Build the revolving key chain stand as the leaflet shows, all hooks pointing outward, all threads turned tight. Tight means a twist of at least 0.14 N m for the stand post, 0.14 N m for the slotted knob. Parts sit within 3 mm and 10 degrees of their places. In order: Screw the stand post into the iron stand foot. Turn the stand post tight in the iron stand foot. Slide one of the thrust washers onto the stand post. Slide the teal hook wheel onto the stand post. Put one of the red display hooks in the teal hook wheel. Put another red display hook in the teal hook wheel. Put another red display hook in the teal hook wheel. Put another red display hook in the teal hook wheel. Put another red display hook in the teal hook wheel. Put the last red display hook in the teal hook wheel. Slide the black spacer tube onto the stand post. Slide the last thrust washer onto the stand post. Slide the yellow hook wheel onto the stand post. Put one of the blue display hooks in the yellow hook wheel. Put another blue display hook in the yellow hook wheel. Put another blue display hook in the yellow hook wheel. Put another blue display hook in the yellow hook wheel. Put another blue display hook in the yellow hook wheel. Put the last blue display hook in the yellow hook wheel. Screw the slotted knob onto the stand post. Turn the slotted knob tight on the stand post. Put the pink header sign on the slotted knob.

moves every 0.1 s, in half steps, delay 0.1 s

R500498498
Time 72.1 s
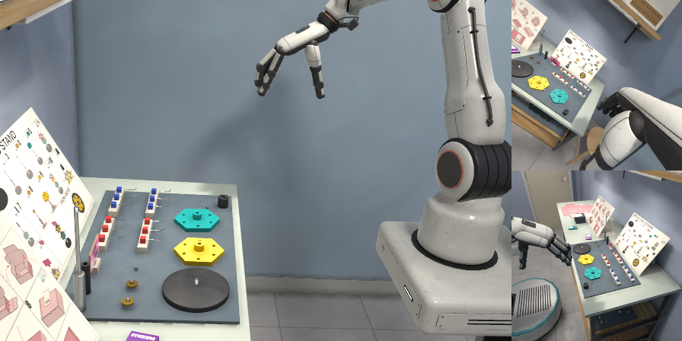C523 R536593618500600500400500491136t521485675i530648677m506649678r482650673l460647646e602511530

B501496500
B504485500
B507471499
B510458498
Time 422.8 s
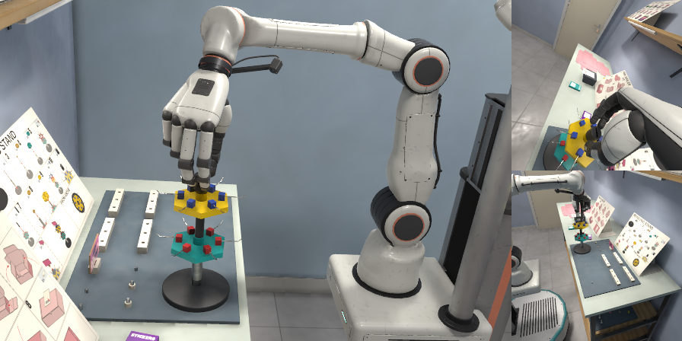C523 R487605493500600498478498403038t522537677i534596678m509596678r486557594l470555585e594552536

R498500502498426496500
R500500502500436496500
R500498500500448496500
R500498500500462496500
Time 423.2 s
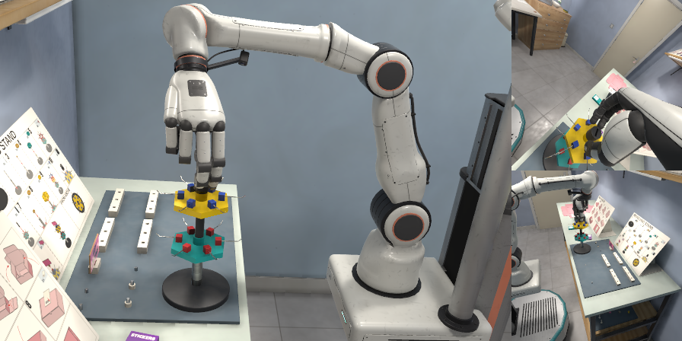C523 R486605493500600498523498403038t522537677i534596678m509596678r486557594l470555585e575555534

R500500502500474496500
R502500502500486498500
hold
hold
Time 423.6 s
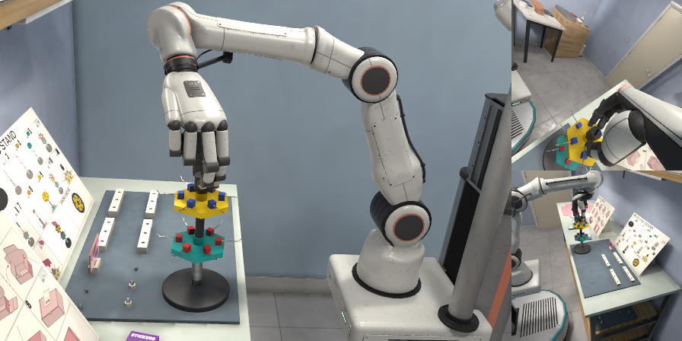C523 R486605493502600498543498410038t522537677i534596678m509596678r486557594l470555585e567558533

Rt500502500i500499500
Rt500506500i500494500m500495500
R502498502
Rt500506500i500494500m500495500
Rt500505500i500494500m500495500
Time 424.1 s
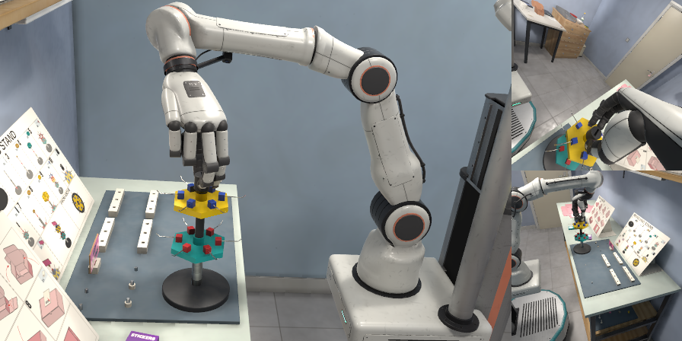C523 R486605493502600498543498410030t522541677i534591678m509593678r486557594l470555585e567558533

R502498502t500505500i500494500m500495500
Rt499500500i500494500m501500500
R502498502500510500500t500502499i500498499m500499499
R502498502500522500500t500508497i499497498m500496498r500500499l500500499
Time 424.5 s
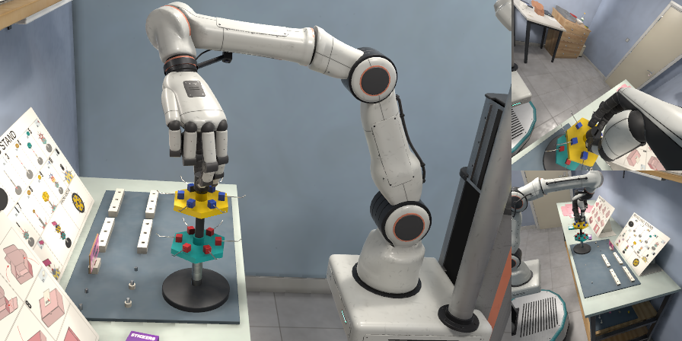C523 R486605493502600498543498410023t522544677i534586679m509590679r486557594l470555585e567558533

R504498502500534500500t501514496i499495498m500493498r500500496l501500496
R504498502500546500500t502517496i498493498m500491497
R504498500500560502500r500500496l501501496
R504498500500570502500t502515496i499493498r500500496l501501496
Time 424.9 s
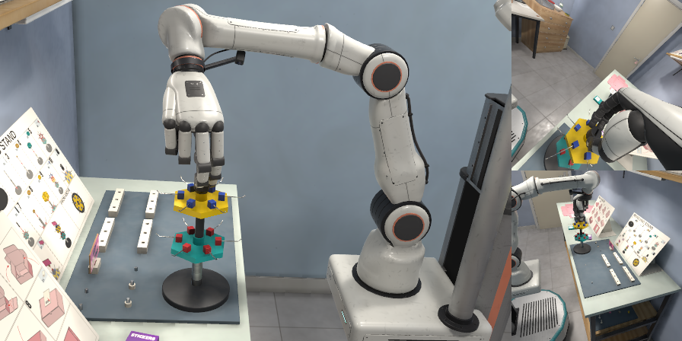C523 R486605493503600498520498402020t521546676i534585678m509590678r486557591l470556582e575556534

R504498500500576502500m499491497r500500496
R504498500500576504500r500501496l500501497
R504498500502574504500r500501496l500501497
R502498500502570504500
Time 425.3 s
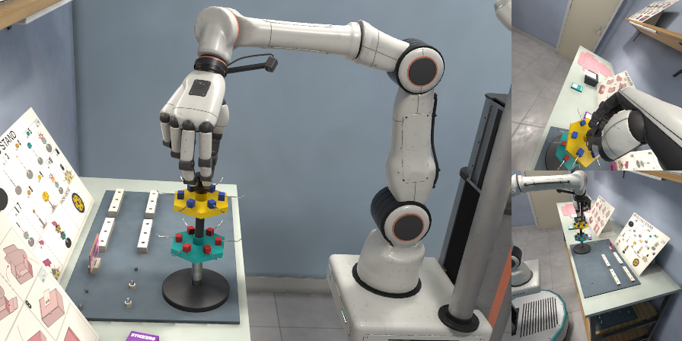C523 R487605493502600498467499406020t522546677i534585678m509590678r486557586l470557578e594552536

R502498500500568504500i498493498r500501496l500501497
R502498500500564504500
R502498500502562502500
R502498500502560502500r499502498l500501498
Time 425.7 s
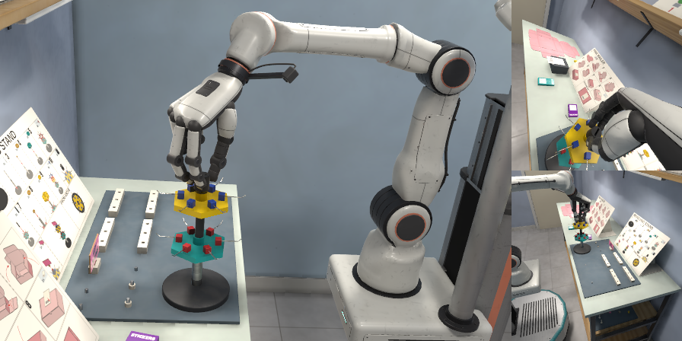C523 R487605492501600497425499434020t522546677i534585678m509590678r486558581l469558574e609552538

R500498500502558502500
R500498502502556502500
R500498502502556502500r500502499
R500498500502560500500
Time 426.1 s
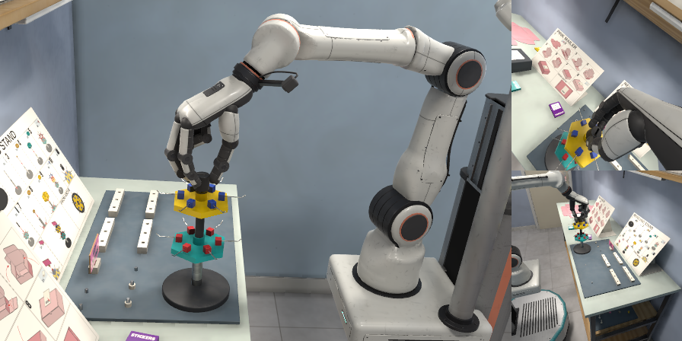C523 R486605492499600497404499472020t522546677i534585678m509590678r486560580l469559572e615553541

R500498500502562500500
R500498502502566500500
R500498502502572498500
R498498502502572498500
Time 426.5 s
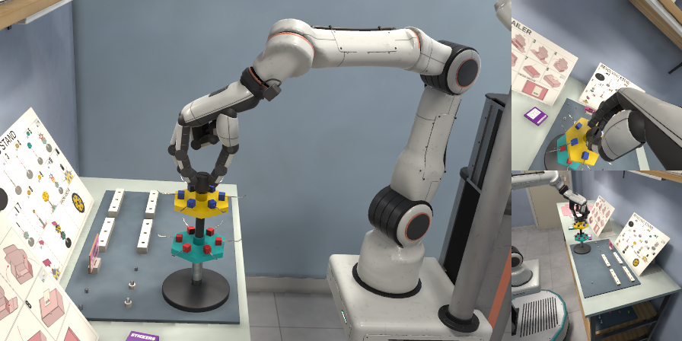C523 R486605492498600498402498519020t522547677i534585678m509590678r486561579l469559572e611552542

R498498500504574498500
R498498500504574498500
R498500502502574498500
R500500502500572496500
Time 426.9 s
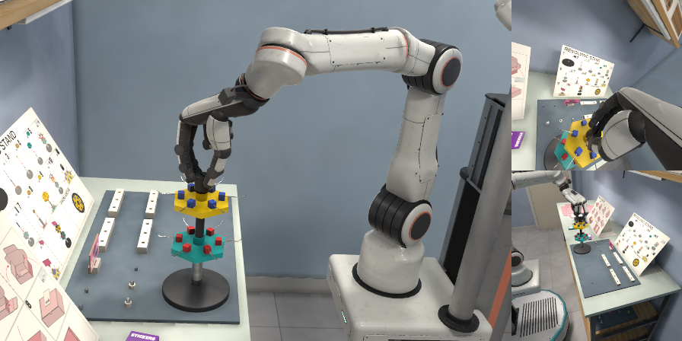C523 R486605492497600500427498568020t523546677i534585678m509590678r486561579l469559572e598552534

R500500502500564496500
R500500502502550496500
R500500502502536496500
R500500500500526496500
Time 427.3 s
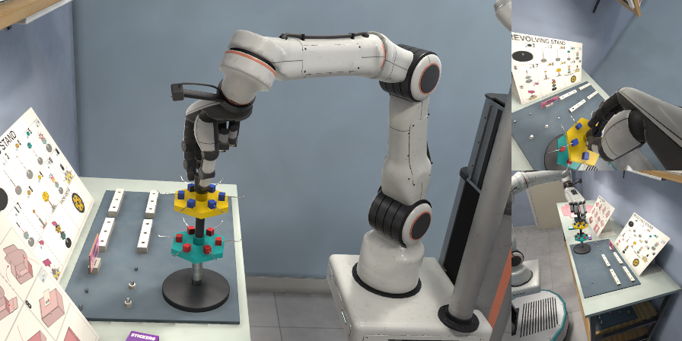C523 R485605492497600501466498594020t523547677i534585678m509590678r486561579l469559572e585554524

R502500502500514498500t500514496
hold
hold
Rt500512497i499493498m500492497
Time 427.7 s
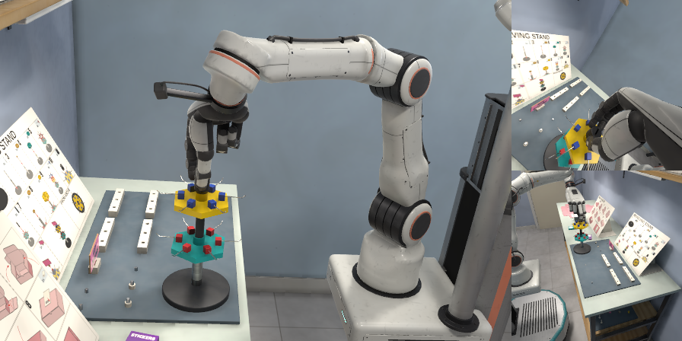C523 R485605492498600502478497598020t522547677i534585678m509590678r486561579l469559572e580555521

Rt500506499i499497499m500496499
R502500504498496498500t500499500i500501500m500500501
R502500504498488498500m500501500
R504500504500478500500t500499500i500502500m500502500
R504500502500466502500t500498500i500502500m500503500
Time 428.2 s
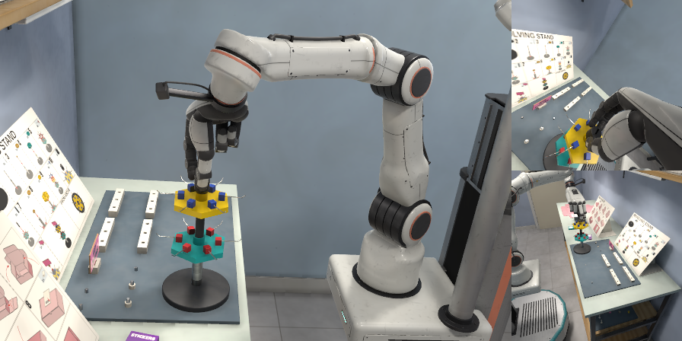C523 R485605492499600502473498596023t523545677i534587678m509591679r486561579l469559572e581555521

R504498502498454500500t499497500i500504500m500504500
R504496504498440500500t499492499i500509499m500506499r500499502l500499502
R504496504498430502500m500503499r500497509l501497508
R504496504498426502500t499496500i500505500r500498507l501498506
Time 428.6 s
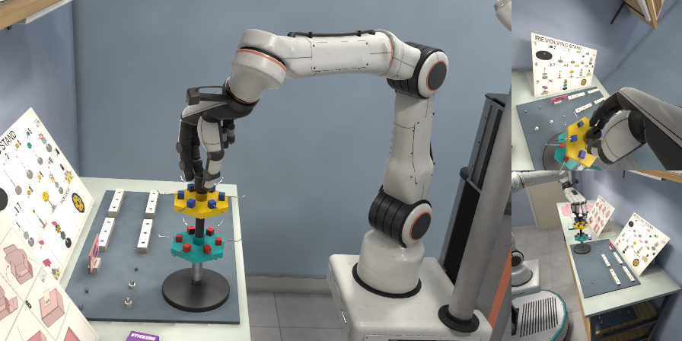C523 R485605492500600501444499583031t522541677i534591678m509595678r486561580l469559572e590553528

R504496502498424502500m500499500l502497506
R504496502498422504500r500497505l501498504
R506496502496424504500r500497505l501498504
R506496504496428504500
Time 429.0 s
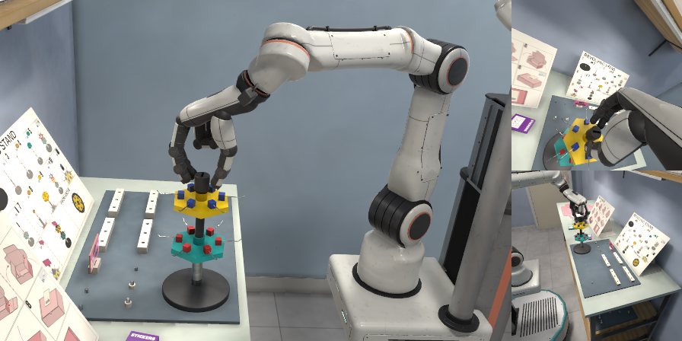C523 R486605492500600501406500534038t521537677i534596678m509596678r486557589l470555581e605552539

R502496504496430504500r500500502l500500502
R502496504498436504500r500501502l500501502
R502498504498440502500
R502498504496442502500
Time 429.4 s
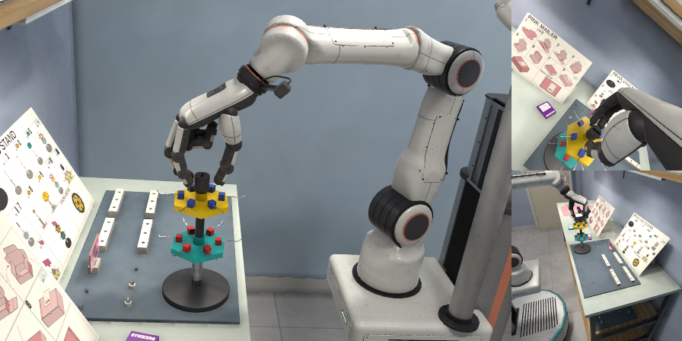C523 R487605492500600500401500490038t521537677i534596678m509596678r486556592l470555584e613553542

R500498504496444502500
R500498504498444502500
R500498504498442502500
R500498504496438500500
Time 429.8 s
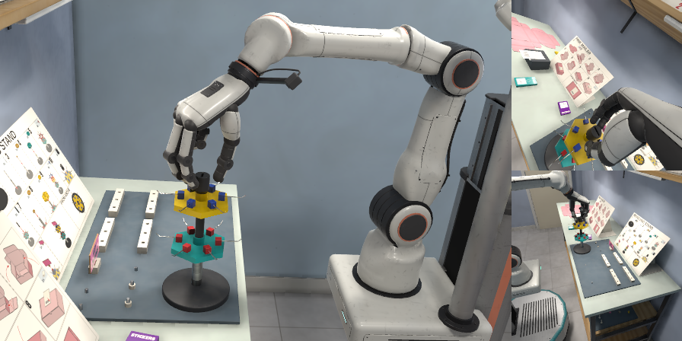C523 R487605492500600499417499445038t521537677i534596678m509596678r486557593l470555584e613552539

R498498504498438500500
R498498504498434500500
R500500504498430500500
R498500504498426498500
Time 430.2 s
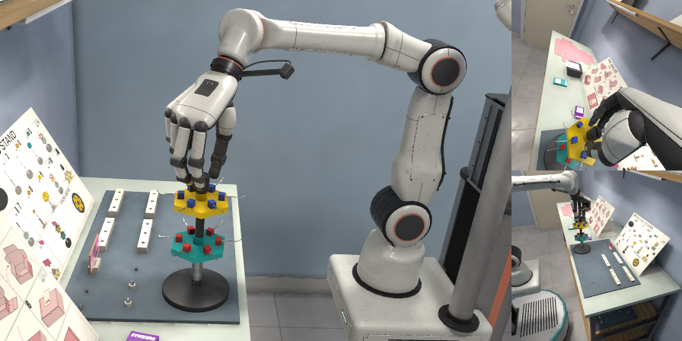C523 R487605493500600499446499416038t521537677i534596678m509596678r486557593l470555584e602552537

R498500504498426498500
R498500504498426498500
R498500504498426498500
R498500502500436496500
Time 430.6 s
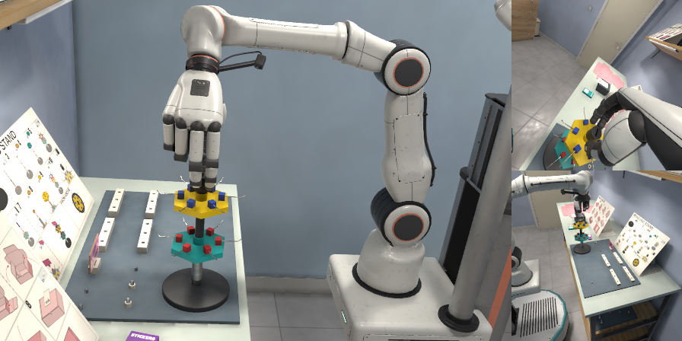C523 R487605493500600498499498400038t521537677i534596678m509596678r486557593l470555584e584553535

R498500502500448496500
R500500502500462498500
R500500502500474498500
R502498500500486498500
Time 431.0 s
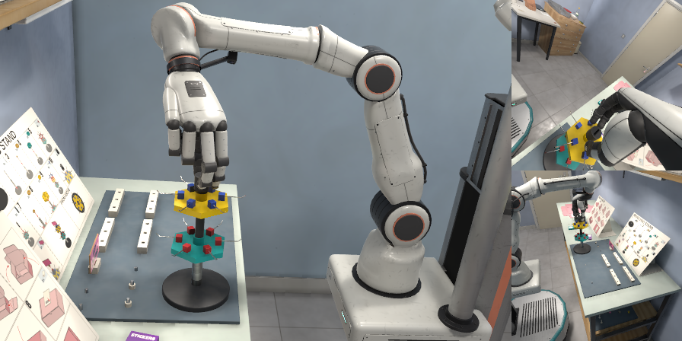C523 R486605494501600498540498408038t521537677i534596678m509596678r486557593l470555584e570557533

hold
R502498502
hold
Rt500504500i500496500m500497500
Rt500506500i500495500m500495500
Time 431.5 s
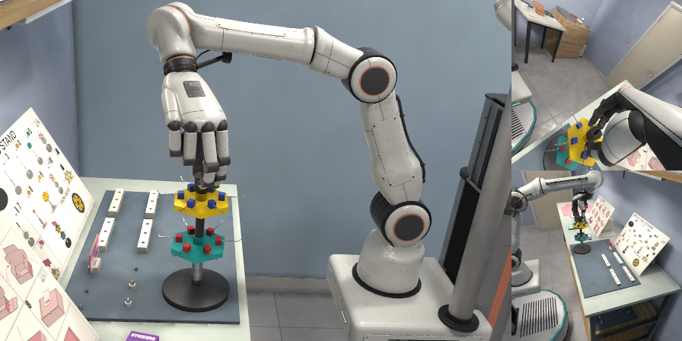C523 R486605494502600498544497410038t521537677i534596678m509596678r486557593l470555584e567558533

Ri500495500m500495500
Rt500505500i500495500m500495500
Rt500505500i500495500m500495500
Rt500505500i500495500m501500500
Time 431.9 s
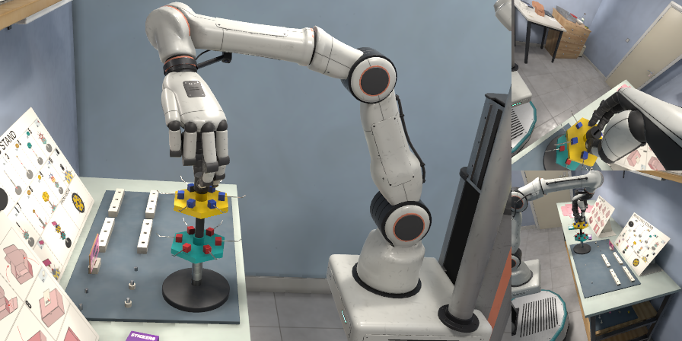C523 R486605494502600498544497410026t521543677i534590678m509591678r486557593l470555584e567558533

Rt500500499i500494500
Rt500500499i500494500m500501499
Rt500505499i499498499m499496499
Rt501512497i499498498m499493498r499501497l500501497
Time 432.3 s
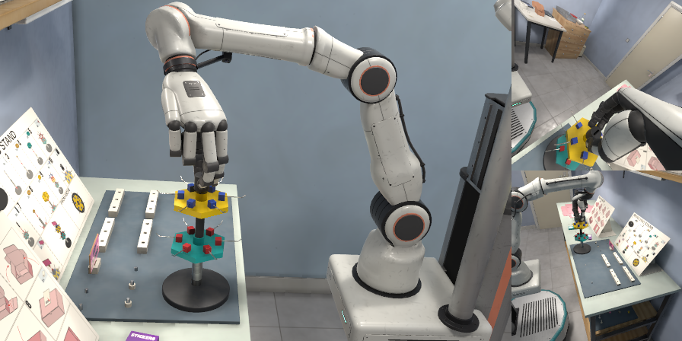C523 R486605494502600498544497410023t521544677i534585679m509592678r486557593l470555584e567558533

Rt501512498m500494499r500500496l501501496
Rt501512497i499496498m500494498r500500496
Ri499495499r500500496l501501496
Ri499494499r500500496
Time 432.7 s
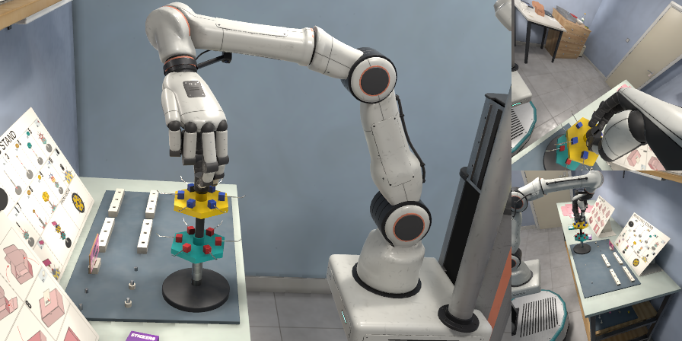C523 R486605494502600498544497410021t522546677i534586678m509591678r486557590l470556581e567558533

R502498500500502500500t501512497m500493498r500501496l501501497
R502498500500512500500r500501496l500501497
R502500500500524500500m500493497r500501496l500501497
R504500500500536500500t501513496r499501496l500501497
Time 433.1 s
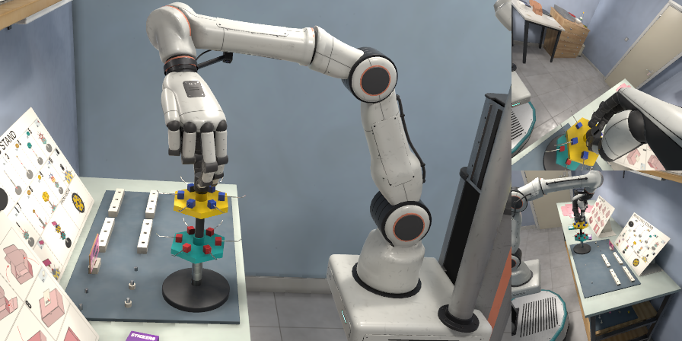C523 R486605493503600498540497408020t522546677i534585678m509590678r486558585l470557577e568558533

R504498500500546500500i499495498r499501497l500501497
R504498500500560502500t501515496i499494498m500492498r499502498
R504498500500572502500t501516496r500502498l500501498
R504498500500576502500m499492497
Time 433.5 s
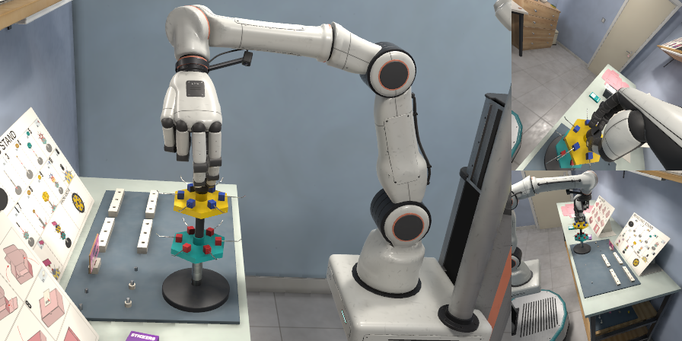C523 R486605493503600498514498401020t521546677i534585678m509590678r486558581l469559574e579554535

R504498500500574504500r500502499
R504500500502574504500
R502500500502572504500
R502498500500568504500
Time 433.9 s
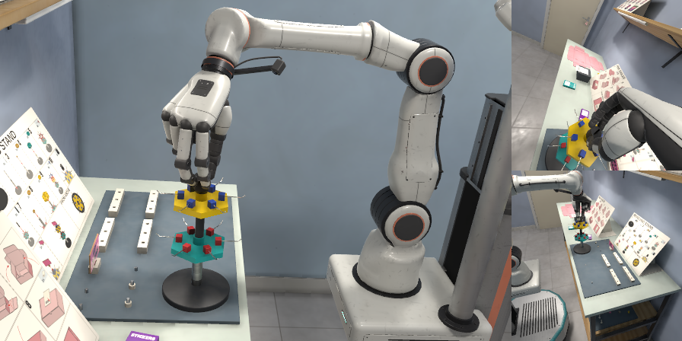C523 R487605493502600498454499411020t521547677i534585678m508590678r486561579l469560572e598552536

R502498500500564504500
R502498500502562502500
R500498500502560502500
R500498502502558502500
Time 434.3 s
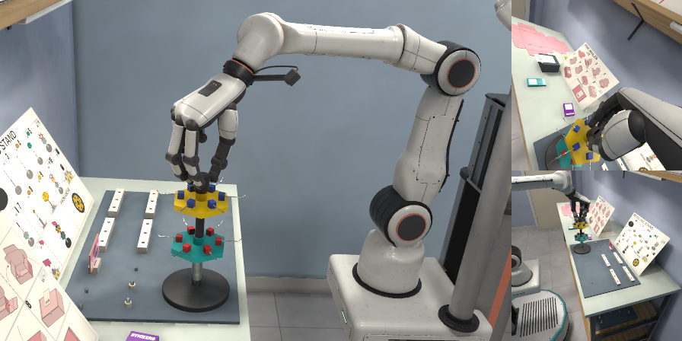C523 R487605492501600497417499444020t521547677i534585678m508590678r486561579l469560572e611552539

R500498502502556502500
R500500502502556502500
R500500502502558500500
R498498502502564500500
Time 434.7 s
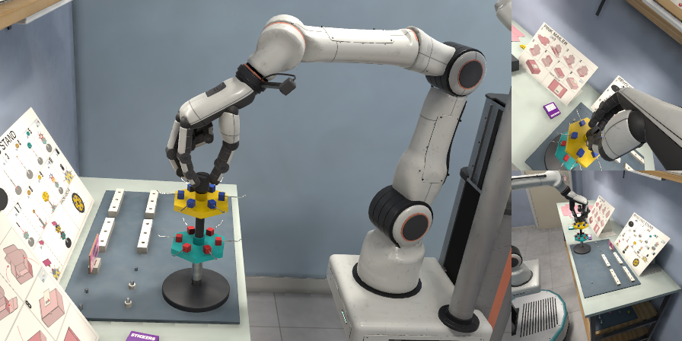C523 R487605492499600498401498484020t522547677i534585678m508590678r486561579l469560572e615553542

R498500502502568500500i498492498m500491497
R498500502504572498500
R498498502504574498500
R498500502502574498500
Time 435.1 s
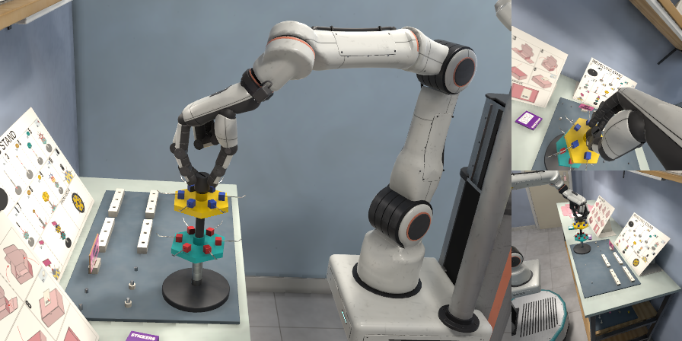C523 R486605492498600499406498533020t522547677i534586678m509590678r486561579l469560572e608552541

R498500504502574498500
R498500504502574498500
R498502502502570496500
R500502504502562496500
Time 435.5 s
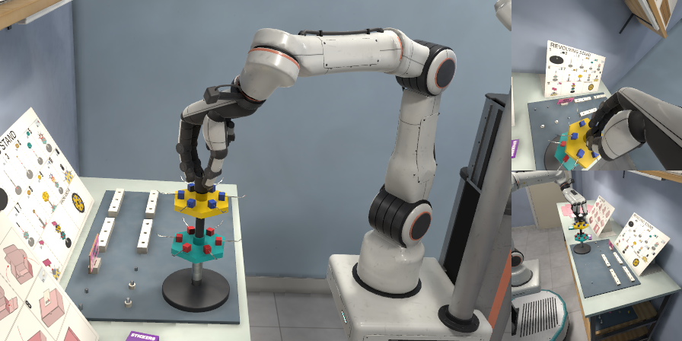C523 R485605492497600500438498579020t522546677i534585678m509590678r486561579l469560572e594552531

R500502504502550496500
R500502504500536496500
R500502504500524496500
R502502504500512498500
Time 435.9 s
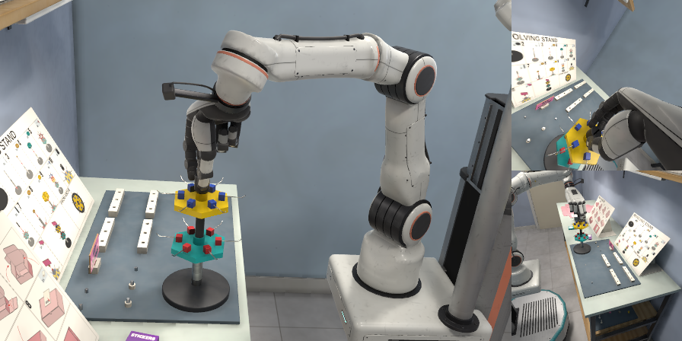C523 R485605492498600501473498596020t521547677i534585678m509590678r486561579l469560572e582555522

hold
hold
R502502502500498498500t501514496i499494498m500492497
R504502502500496498500t500506499i499497499m500496499
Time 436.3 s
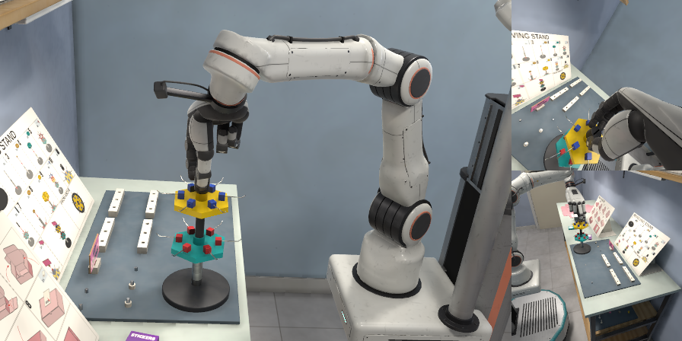C523 R485605492498600502479498598020t521547677i534585678m509590678r486561579l469560572e581555521

R504502502500488498500t500499500i500501500m500501500
R504500504498478498500t500499500i500501500
R504500504498464498500t500498500i500502500m500502500
R504500504500452500500t499498500i500502500m500502500
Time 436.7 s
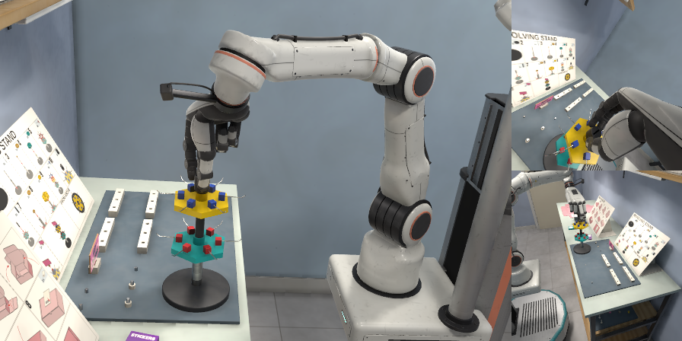C523 R485605492499600502468498595023t522544677i534587678m509591678r486561579l469560572e583555522

R504498502500438500500t499497500i500504500m500504500
R506496502498428500500t499491499i500509500m500507500r500497504l501498505
R506496504496424502500t500493499m500505500r500496506l500498504
R504496504496424502500t500496500i500505500m500501500r500499507l501497508
